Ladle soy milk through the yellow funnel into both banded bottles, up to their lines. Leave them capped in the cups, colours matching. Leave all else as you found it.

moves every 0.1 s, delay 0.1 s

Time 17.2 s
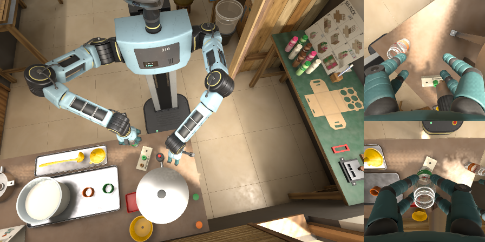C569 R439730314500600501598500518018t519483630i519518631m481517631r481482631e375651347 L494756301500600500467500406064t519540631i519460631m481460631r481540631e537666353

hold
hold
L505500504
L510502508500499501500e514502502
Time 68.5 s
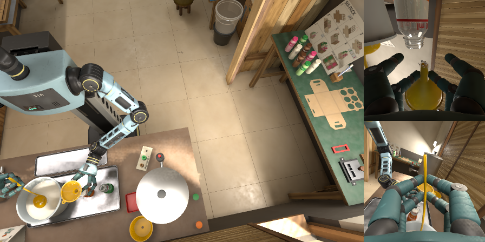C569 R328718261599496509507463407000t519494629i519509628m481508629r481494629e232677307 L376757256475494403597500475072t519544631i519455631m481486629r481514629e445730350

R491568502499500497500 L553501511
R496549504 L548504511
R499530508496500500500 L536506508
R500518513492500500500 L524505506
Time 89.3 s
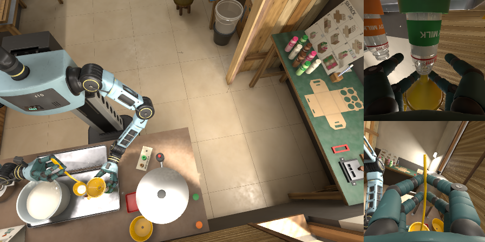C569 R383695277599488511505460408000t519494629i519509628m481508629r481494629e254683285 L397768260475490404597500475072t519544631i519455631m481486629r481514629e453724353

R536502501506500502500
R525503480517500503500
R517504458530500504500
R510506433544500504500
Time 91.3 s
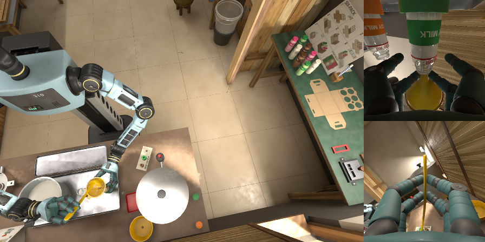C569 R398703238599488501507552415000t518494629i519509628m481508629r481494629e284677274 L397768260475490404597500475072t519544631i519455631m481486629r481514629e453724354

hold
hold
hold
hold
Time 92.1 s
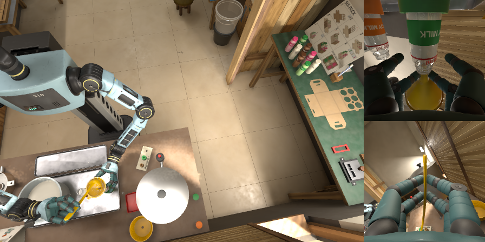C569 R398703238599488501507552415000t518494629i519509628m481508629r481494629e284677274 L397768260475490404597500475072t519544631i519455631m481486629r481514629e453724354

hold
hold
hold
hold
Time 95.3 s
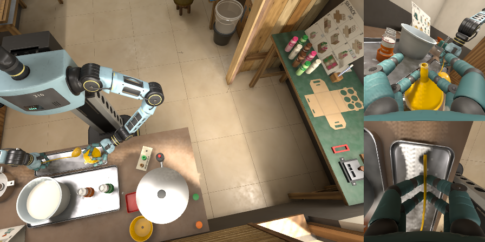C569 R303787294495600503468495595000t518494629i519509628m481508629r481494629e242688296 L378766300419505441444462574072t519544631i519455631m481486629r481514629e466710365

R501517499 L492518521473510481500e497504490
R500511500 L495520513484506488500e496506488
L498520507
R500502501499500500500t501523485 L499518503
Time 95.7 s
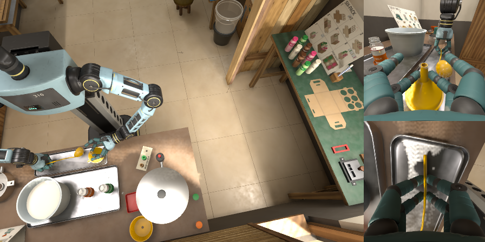C569 R304792294496600499465500594000t518494629i519509628m481508629r481494629e244692296 L375772307415507448448499585072t519544631i519455631m481486629r481514629e465711363

L499514501
L499509501
hold
hold
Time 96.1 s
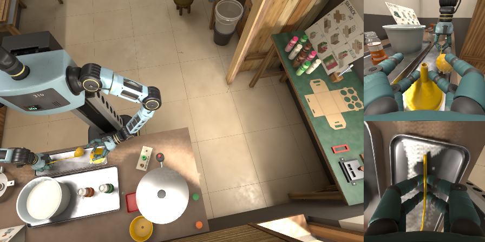C569 R304793294496600498465500593000t519494629i519509628m481508629r481494629e244692296 L375777307414507449449500586072t519544631i519455631m481486629r481514629e463714361

hold
hold
Rt500520488i500469478m500470478r500528481 Lm500513494r500487494
Rt500509496i500486493m500486493r500513494 Lm500505498r500494498
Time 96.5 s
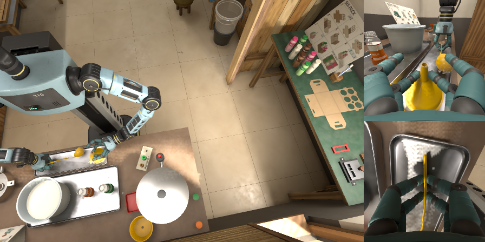C569 R304793294497600498465500593000t519494629i519509628m481508629r481494629e244692296 L375777307414507449449500586072t519544631i519455631m481486629r481514629e463714361

Rt500499500i500501500m500501500r500499500 Lt500501500i500499500m500499500r500501500
Rt500497500i500503500m500503500r500497500 Lt500503500i500497500m500497500r500503500
Rt500496500i500504500m500504500r500496500 Lt500505500i500495500m500496500r500505500
Rt500483501i500515501m500515501r500484501 Lt500511500i500489500m500476501r500524501
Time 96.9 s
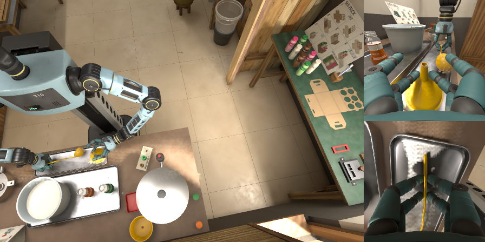C569 R304793294496600498465500594004t519492629i519512629m481511629r481491629e244693296 L375777307414507449449500586075t519546631i519454631m481484630r481516630e463714361

Rt500473502i500526502m500526502r500469501 Lt500506500i500493500m500469501r500531501
Rr500466499 L500500501t499500500i500499500m500474501
Ri500512500m500520500r500470498 Lt500495500i500505500
Ri500504500m500514500r500488500 Lr500506500
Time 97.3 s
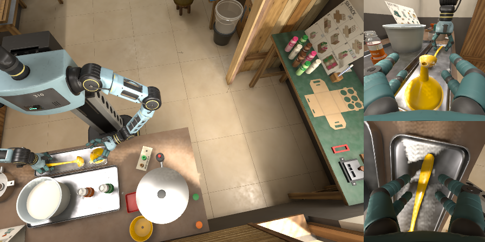C569 R304792294496600498465500594052t519466631i519534631m481531631r481463630e244692296 L375777307414507449449500586087t518551631i519448631m481456631r481544631e463714361

Rm500511500r500503501
Rr500509502
hold
Rm500501501
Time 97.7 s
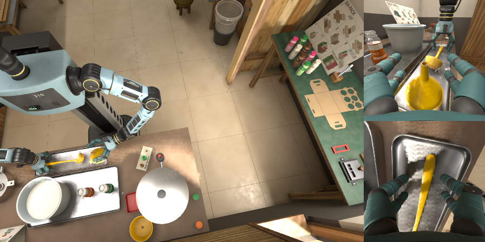C569 R304793294496600498465500594056t519464631i519536631m481543630r481460631e244693296 L375777307414507449449500586080t519548631i519452631m481453631r481548631e463714361

Rm500496501r500504501
Rm500493500r500504500 L501499501
Rm500492500r500504500 L504499503
R499498500m500492500 L512499508
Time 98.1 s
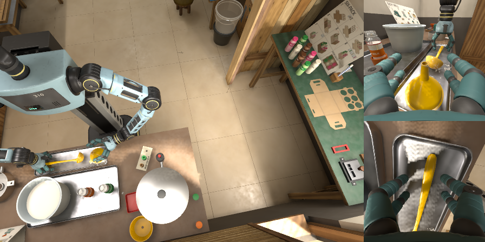C569 R304792294496600498465500594056t519464631i519536631m481540631r481463631e244692296 L375777307414507449449500586080t519548631i519452631m481453631r481548631e463714361

R499493500m500494500r500503500 L522498514
R500482501r500501500 L531497519
R501470502m500501500r500499500 L536497522
R502461502 L531497520
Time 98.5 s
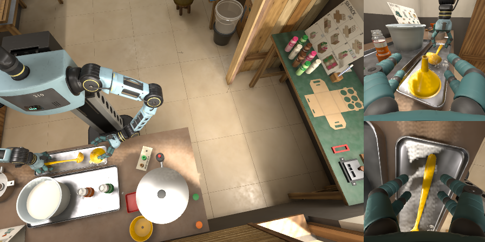C569 R303789294496600498465500594056t519464631i519536631m481534631r481465631e243691296 L383777312415508449448500586080t519548631i519452631m481453631r481548631e466711363

R502458501 L523498515
R501465501 L512499508
R501475501 L505499504
R500486501
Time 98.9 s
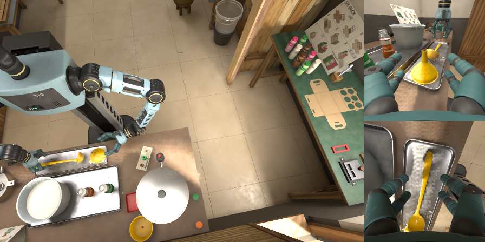C569 R304776294496600498465501594056t519464631i519536631m481536631r481464631e239686299 L390776316414508449449500586080t519548631i519452631m481453631r481548631e468706366

hold
hold
hold
hold
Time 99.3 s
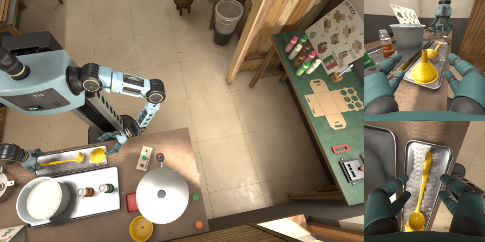C569 R304774294496600498465500594056t519464631i519536631m481536631r481464631e238685300 L390776316414507449449500586080t519548631i519452631m481453631r481548631e468706366

hold
hold
R501500500
hold
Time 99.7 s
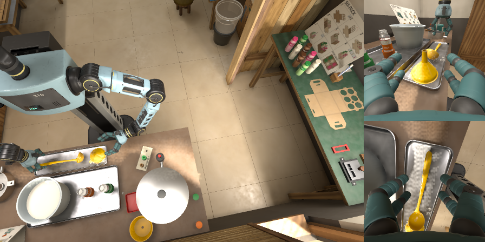C569 R304774294496600498465500594056t519464631i519536631m481536631r481464631e238685300 L390776316414507449449500586080t519548631i519452631m481453631r481548631e468706366

hold
hold
hold
B500506500
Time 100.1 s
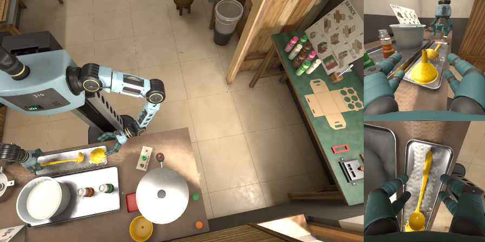C569 R304774294496600498465500594056t519464631i519536631m481536631r481464631e238685300 L390776316414507449449500586080t519548631i519452631m481453631r481548631e468706366

B500517500
B500530499
B500542499
B499551500
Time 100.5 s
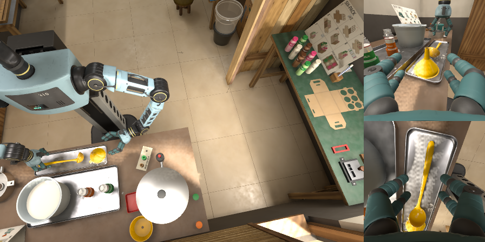C569 R312774295496600498465500594056t519464631i519536631m481536631r481464631e245685301 L398776318414508449449500586080t519548631i519452631m481453631r481548631e475706368

B499556500
L500500501 B500557499
B500555499
B500548499
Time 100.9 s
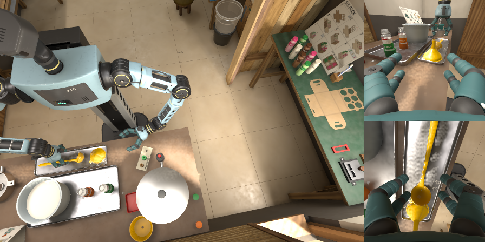C569 R337774300496600498465500594056t519464631i519536631m481536631r481464631e268685306 L423776323414507449449500586080t519548631i519452631m481453631r481548631e498706372

B500539500
B500527500
B500513500
hold
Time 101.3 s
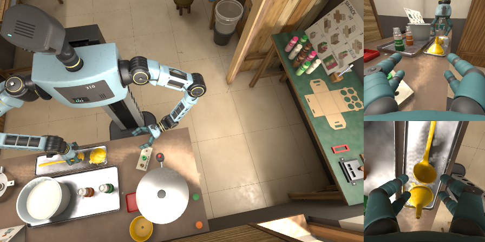C569 R353774303495600498465500594056t519464631i519536631m481536631r481464631e285685309 L439776326414507449449499586080t519548631i519452631m481453631r481548631e515706375

hold
hold
hold
hold
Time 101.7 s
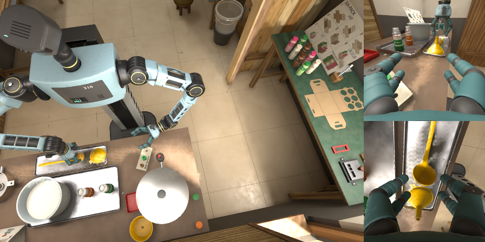C569 R351774303496600498465500594056t519464631i519536631m481536631r481464631e285685309 L437776325414508449449500586080t519548631i519452631m481453631r481548631e516706375

hold
hold
hold
L504499499500499499500t500495500i500505500m500504500r500495500
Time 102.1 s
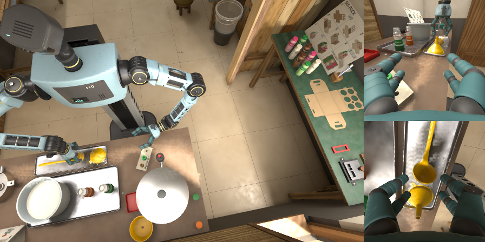C569 R352774303496600498465500594056t519464631i519536631m481536631r481464631e286685309 L438776325414507449449500586080t519548631i519452631m481453631r481548631e516706375

L513497498501498499500
L529495495502495498500t500499500i500501500m500501500r500499500
L544492492503493497500t500493500i500511500m500512500r500489500
L558490488504490495500t500499500i500501500m500501500r500499500
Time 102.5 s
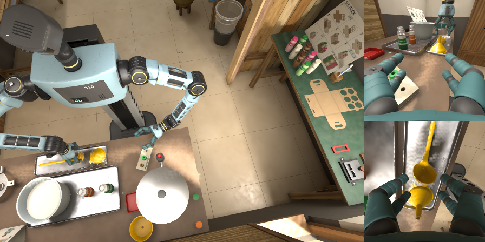C569 R352774303496600498465500594056t519464631i519536631m481536631r481464631e286685309 L444775324416510446446499584073t519545631i519455631m481456631r481544631e517703376

L567488486504488494500t500493500i500510500m500510500r500490500
L572487484504487494500t500502500i500497500m500496500r500503500
L574486484504487494500
L574487483505487493500
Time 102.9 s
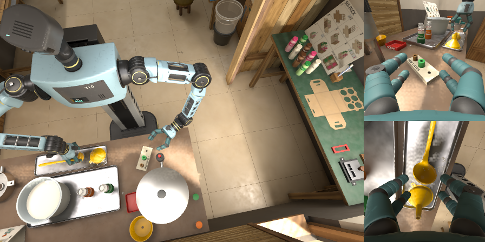C569 R352774303496600498465500594056t519464631i519536631m481536631r481464631e286685309 L466771319425518437436499576064t519541631i519461631m481461631r481539631e521692380

L572488481506485493500
L568492475508482493500
L563498468510478492500
L557504458512474491500
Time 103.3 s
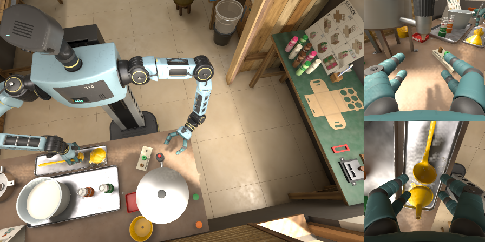C569 R352774303496600498465500594056t519464631i519536631m481536631r481464631e286685309 L491768312439529427423499564069t519543631i519457631m481457631r481542631e522683382

L551509450514472491500
L542511442515473492500
L534512436515475493500
L528512432514478495500
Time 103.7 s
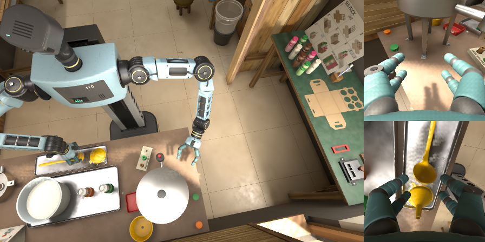C569 R352774303496600498465500594056t519464631i519536631m481536631r481464631e286685309 L508772294466546418407499538070t519543631i519457631m481457631r481543631e523682382

L523512430513480496500
L520512432512482496500
L517510437511485497500
L513506451508488497500
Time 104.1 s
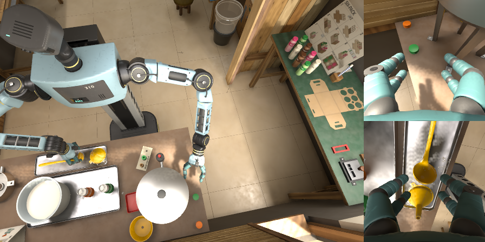C569 R352774303496600498465500594056t519464631i519536631m481536631r481464631e286685309 L517777272486559421401499517070t519543631i519457631m481457631r481543631e522690373

L509502467505492497500
L504500483503496498500
hold
hold
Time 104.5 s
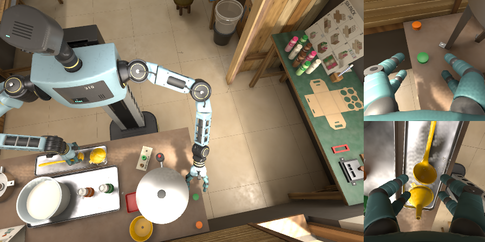C569 R352774303496600498465500594056t519464631i519536631m481536631r481464631e286685309 L520778261494564423400500508070t519543631i519457631m481457631r481543631e520693361

hold
hold
hold
hold
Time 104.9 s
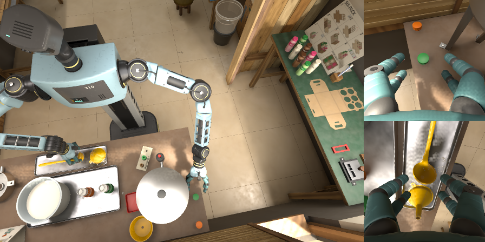C569 R352774303496600498465500594056t519464631i519536631m481536631r481464631e286685310 L520778260494564424400500508070t519543631i519457631m481457631r481543631e520692360

hold
L498499501
hold
hold
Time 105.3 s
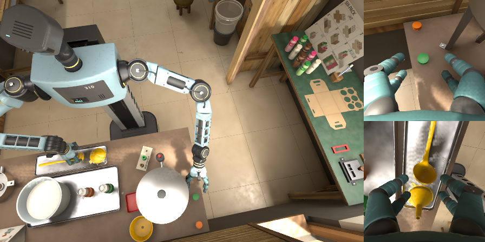C569 R352774303496600498465500594056t519464631i519536631m481536631r481464631e286685309 L520778260494564424400500508070t519543631i519457631m481457631r481543631e520692360

hold
L500502499t500495500i500504500m500505500r500496500
L501505496500499500500
L501510489i500504500r500496500
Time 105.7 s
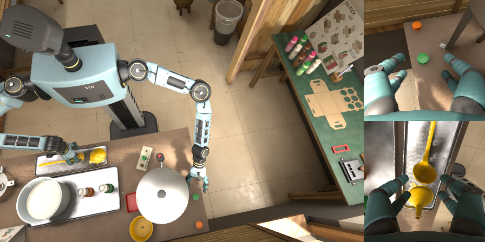C569 R352774303496600498465500594056t519464631i519536631m481536631r481464631e286685309 L520778260494564424400500508066t519541631i519458631m481459631r481541631e520692360

L500515482t500495500i500504500m500505500r500495500
L499519477t500495500i500504500m500505500r500495500
L499521474t500495500i500505500m500505500r500495500
L498520476t500495500i500505500m500505500r500495500
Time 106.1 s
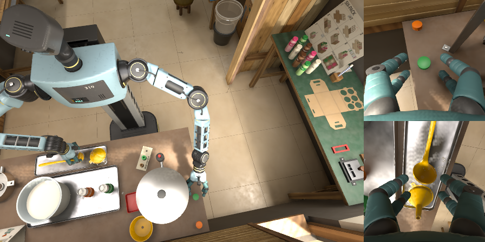C569 R352774303496600498465500594056t519464631i519536631m481536631r481464631e286685309 L521784254494564424400499507056t519535631i519463631m481464631r481536631e517696353

L498517478500500499500t500495500i500505500m500505500r500495500
L498511484t500495500i500505500m500505500r500495500
L498507490t500495500i500505500m500505500r500495500
L499503495t500495500i500506500m500505500r500495500
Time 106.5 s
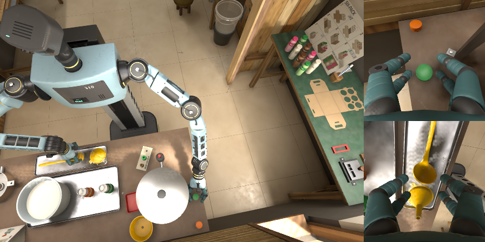C569 R352774303496600498465500594056t519464631i519536631m481536631r481464631e286685310 L520790247494564424400500508044t519529631i519468631m481469631r481531631e510700343

Lt500494500i500506500m500506500r500494500
Lt500494500i500506500m500506500r500494500
L500499501t500494500i500506500m500506500r500494500
Lt500494500i500506500m500506500r500494500
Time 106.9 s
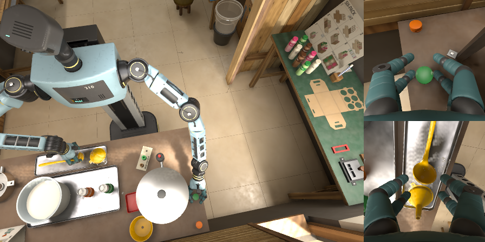C569 R352774303496600498465500594056t519464631i519536631m481536631r481464631e286685310 L520790246494564424400500507031t519522631i519475632m481475631r481525632e509701341

Lt500494500i500506500m500501500r500499500
Lt500494499i500506499r500499499
Lt500494500i500506500
Lt500495500i500506500m500501499
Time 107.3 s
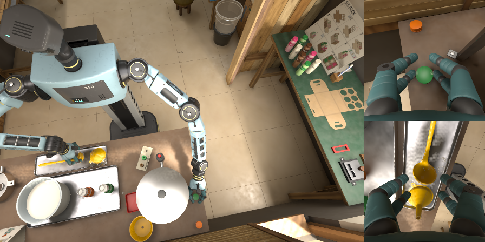C569 R352774303496600498465500594056t519464631i519536631m481536631r481464631e286685309 L520790246495564424400500507017t519514631i519482631m481476632r481525632e509701341

Lt500495500i500505500
Lt500495500i500506500r500499500
Lt500495500i500506500
L499496501t500495500i500505500
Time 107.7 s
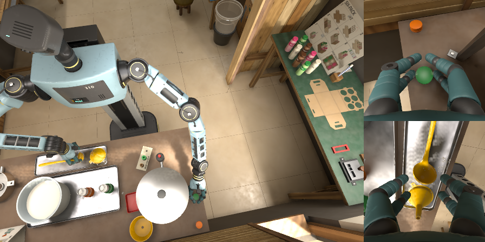C569 R352774303496600498465500594056t519464631i519536631m481536631r481464631e286685309 L520790246495564424400500507004t519508631i519488631m481475631r481525631e509701341

L499491502i500506500
L498484507500501500500t500499499i500502499m500502499r500497499
L496478516500503500500t500496498i500508497m500509498r500491498
L491478533500506500500t500497498i500505497m500506498r500494498
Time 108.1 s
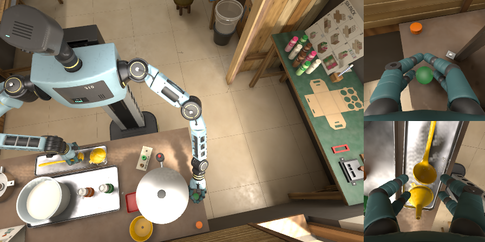C569 R352774303496600498465500594056t519464631i519536631m481536631r481464631e286685309 L520787247494564424400500508000t519506631i519492632m481476631r481525631e511699342

L487480549500508500500i500504498m500505499
L483485563499511500500m500505499
L481489572499513500500
L479492577500514501500
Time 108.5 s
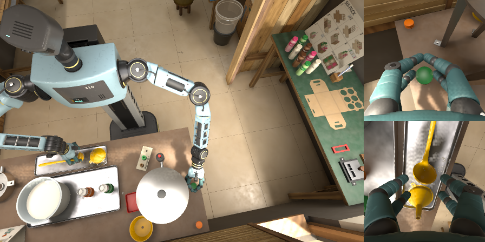C569 R352774303496600498465500594056t519464631i519536631m481536631r481464631e286685310 L516781263488565425401501517000t519505630i519492631m481476631r481524631e519693357

L479493578500514501500
L478494579500514501500
L478495579500515501500
L476494577500515501500t500498499
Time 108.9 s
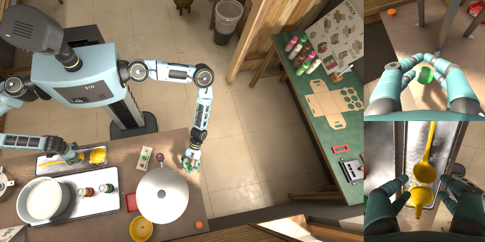C569 R352774303496600498465500594056t519464631i519536631m481536631r481464631e286685309 L509779288476565427405501532000t519505630i519492631m481476631r481524631e523685375

L473493573500515501500
L464491560500514501500
L453488545500514501500t500498499i500503498
L440485528500515501500
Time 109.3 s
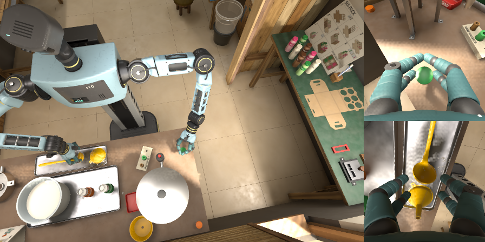C569 R352774303496600498465500594056t519464631i519536631m481536631r481464631e286685309 L499776311465565432411501546000t519505630i519492631m481476631r481524631e522676387

L430482516500515500500
L425480508500515500500
L423479504500515501500
L430481501500514501500
